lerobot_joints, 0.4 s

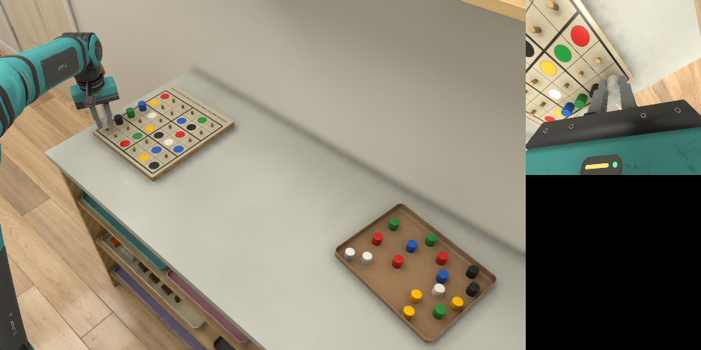R joints -63 20 92 0 68 -25, 415 688 55, 0 0 -100, -100 4 0, 20. Camera 364 -394 886, 31 61 -73, 89 -45 0
{"j1.pos": -62.8, "j2.pos": 19.7, "j3.pos": 92.1, "j4.pos": -0.2, "j5.pos": 67.8, "j6.pos": -24.7, "grip.pos": 19}

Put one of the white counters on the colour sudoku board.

{"j1.pos": -62.8, "j2.pos": 20.1, "j3.pos": 92.9, "j4.pos": -0.2, "j5.pos": 66.6, "j6.pos": -24.7, "grip.pos": 11}
